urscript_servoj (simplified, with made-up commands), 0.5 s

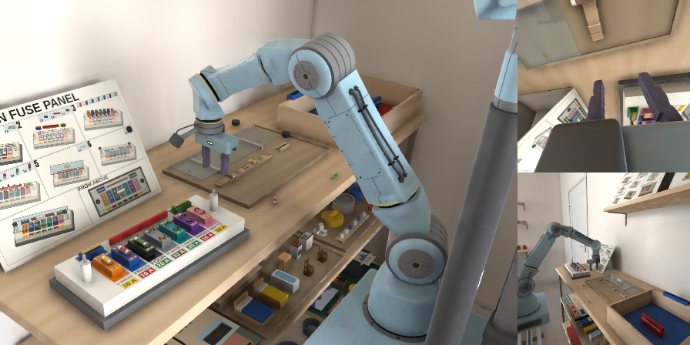R joints -18 30 -23 91 -7 72 61, 589 23 93, 1 0 -100, -100 -1 -1, 45. Torso joints 424. Base. Camera -158 892 677, 50 -73 -47, -81 -59 5
servoj([-0.3173, 0.5266, -0.4035, 1.5938, -0.1173, 1.2481, 1.0723])
rq_move(95)
set_torso([0.424])
set_base([0.000, 0.000, 0.0000])

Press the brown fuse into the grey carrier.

servoj([-0.1375, 0.6082, -0.3929, 1.5319, -0.0818, 1.2287, 0.8939])
